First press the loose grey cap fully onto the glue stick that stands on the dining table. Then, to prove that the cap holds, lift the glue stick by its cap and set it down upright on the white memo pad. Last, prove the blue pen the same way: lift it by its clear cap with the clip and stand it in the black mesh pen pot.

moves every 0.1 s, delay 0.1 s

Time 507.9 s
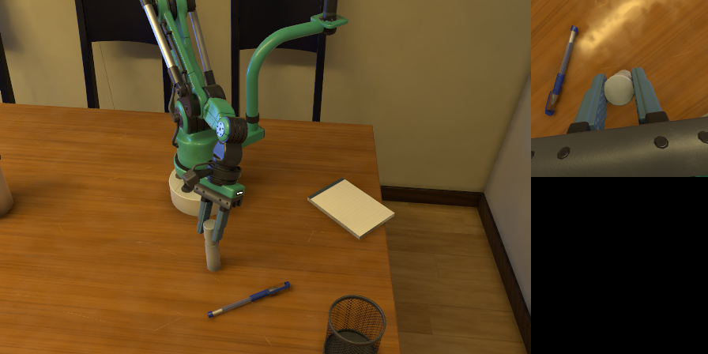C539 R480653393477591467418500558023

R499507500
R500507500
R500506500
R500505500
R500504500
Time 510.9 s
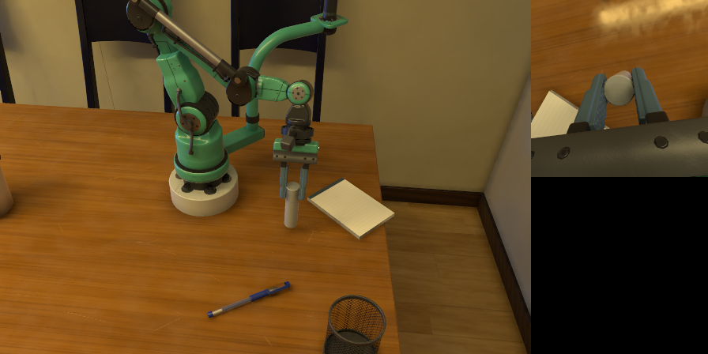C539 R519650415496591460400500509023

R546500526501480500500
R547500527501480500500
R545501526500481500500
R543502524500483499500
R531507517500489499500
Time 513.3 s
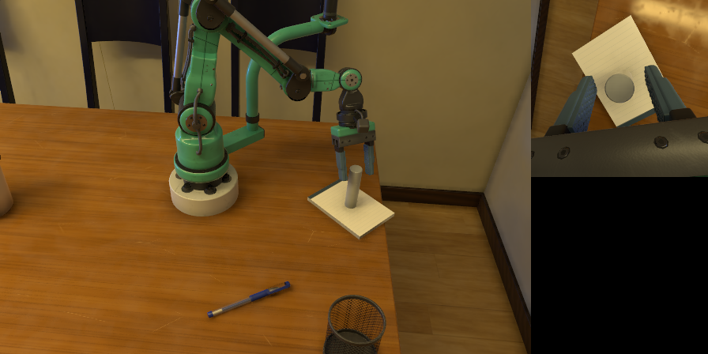C539 R550652432513591462405500468047

R495463493498512501500
R493470485497517501500
R491483477497520501500
R491495471497521501500
R491504469497520501500
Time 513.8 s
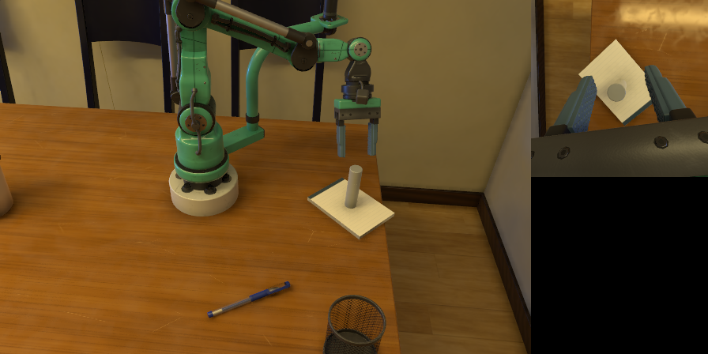C539 R547636427502590457400498491047

R491509470497520502500
R490512471497520502500
R489512472497520501500
R488512473497520501500
R486513474497520501493
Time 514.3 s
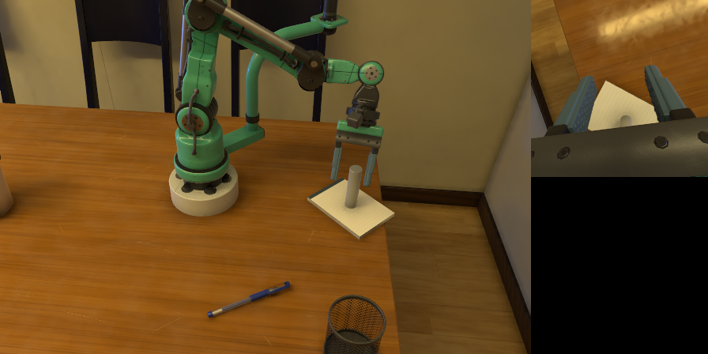C539 R542641412484588455404496527047

R485513475497519501500
R483513475497520502500
R481512476497520502500
R480512477497520501500
R479512479497520501500
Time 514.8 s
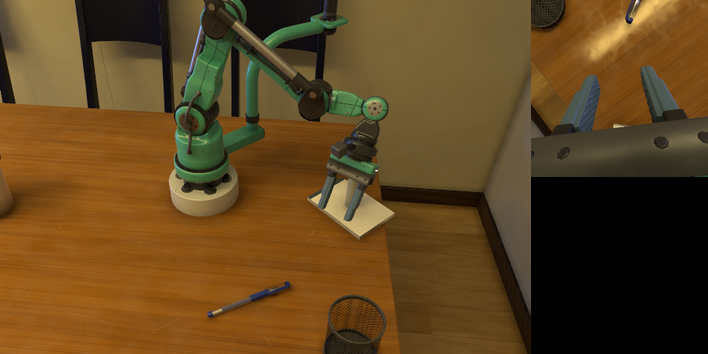C539 R533647399466585460419496559040

R478513480497520501500
R478513481497520502500
R478514481497519502500
R478516481497518501500
R479517483498515501500
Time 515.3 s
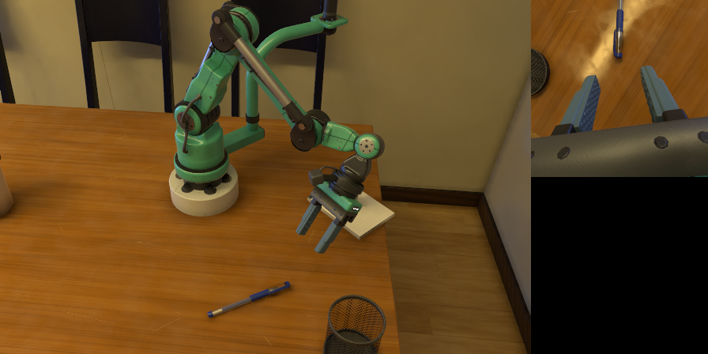C539 R522654389451582470445498584040

R484516488499510501500
R490513493499505501500
R495508497
hold
hold
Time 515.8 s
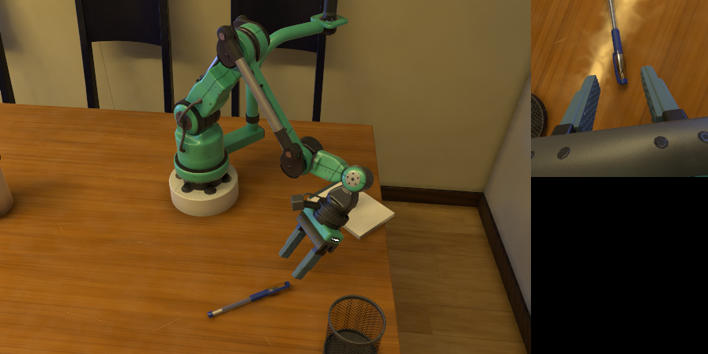C539 R515661383446581476459500591040

hold
R498506498
R494513497
R490521495
R488525495500501499500
R489522495
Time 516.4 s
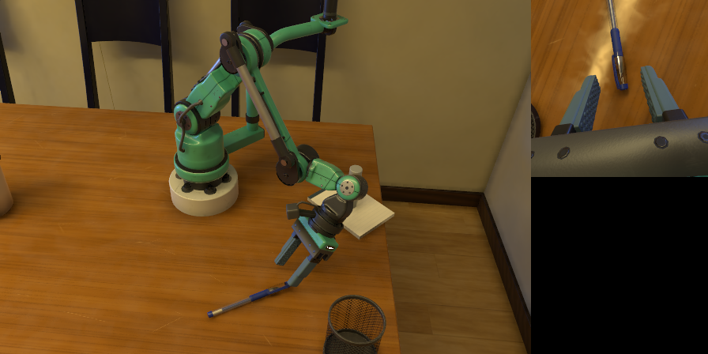C539 R512666382446581476459500591040

R492516497
hold
R499503500
hold
R500500500500500500460
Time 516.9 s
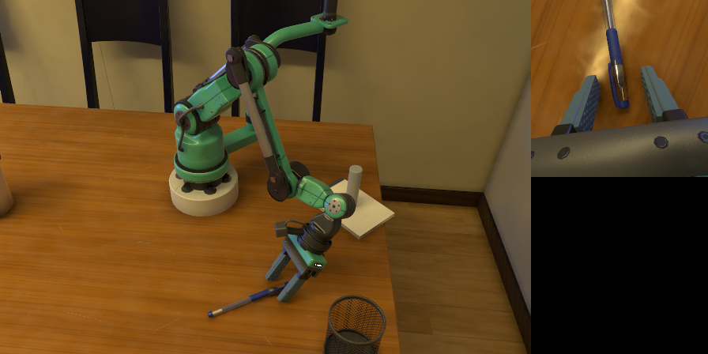C539 R509673381446581476460500592040

hold
hold
hold
hold
hold
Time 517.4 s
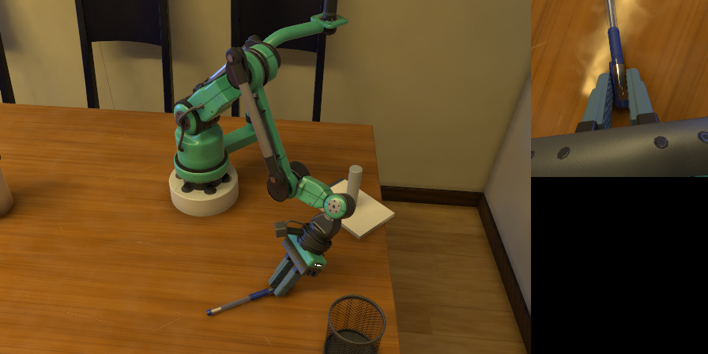C539 R509673381447581476460500592014

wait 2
R500494500
R501486500
R502476499500500496500
R503468499500501490500
R504468498500502485500
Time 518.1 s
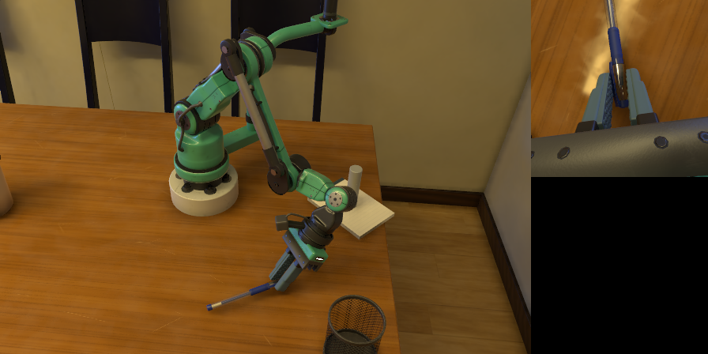C539 R509668380448582476460501592014

R506471498500502482500
R508473497500502481500
R508474496500502481500
R509474494500502480500
R511474494500501480500
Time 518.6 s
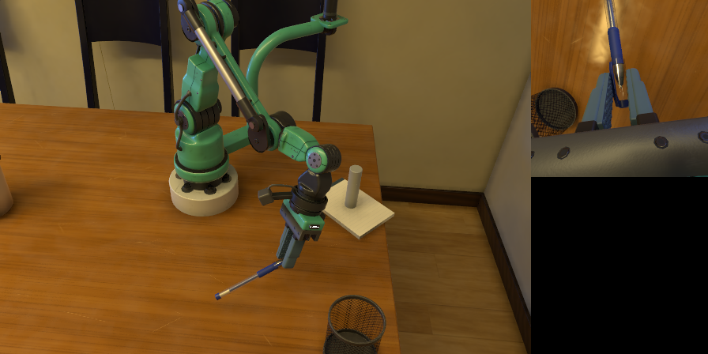C539 R513652379475594478465512593014

R512474493500501480500
R513474492500502480500
R513475491500502481500
R515475490500502480500
R516476489501502480500
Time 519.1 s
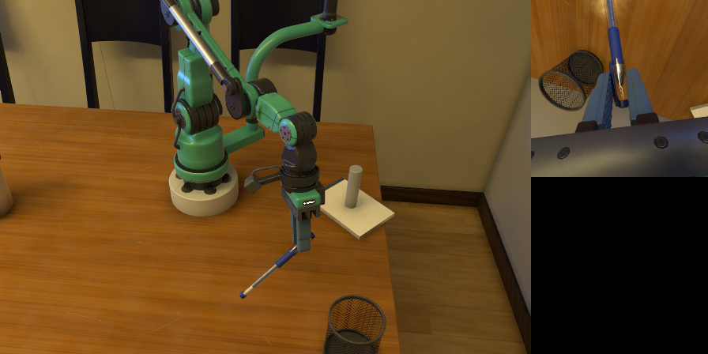C539 R519639375509597478475523594014

R516477489501502480500
R517478488500502481500
R518478487500502481500
R519477486500502480500
R518477486500502480500
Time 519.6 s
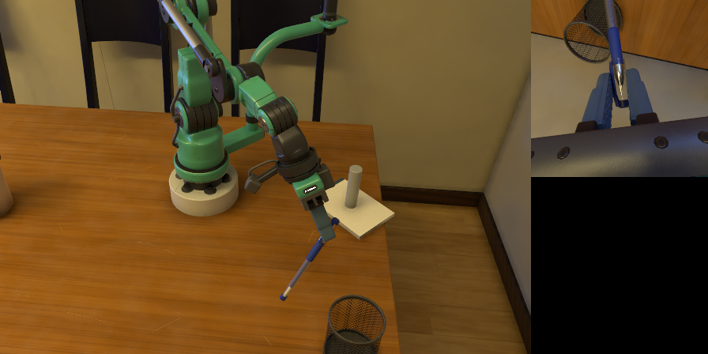C539 R528627369541588478487529595014

R518478487500502480500
R518479487500502481500
R518482486500501484500
R517486485500501487500
R513497490500501492500
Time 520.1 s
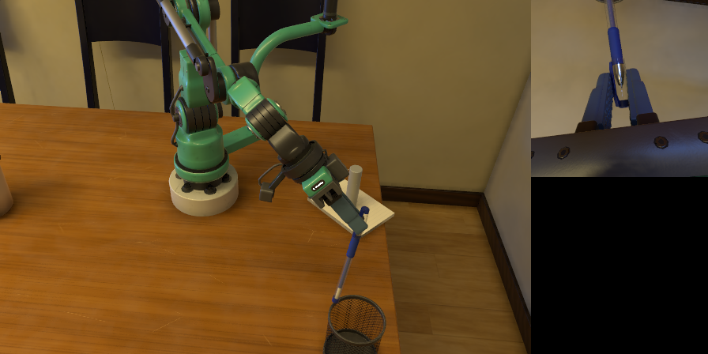C539 R537616362567570477501531595014

R508504494
R503506498500500499500
hold
hold
hold
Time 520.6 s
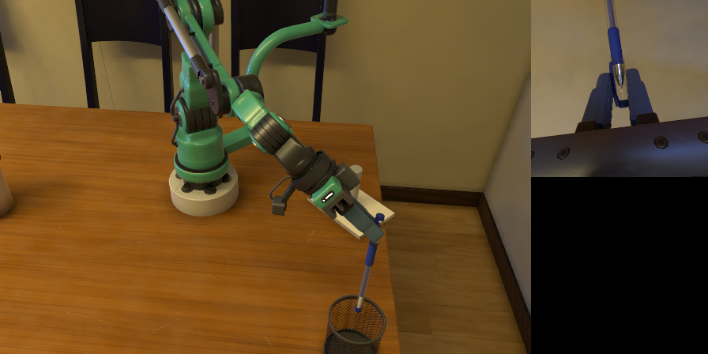C539 R541616359572565476504531595014

R500505500
R500512500
R500524500
R500535500
R500543500
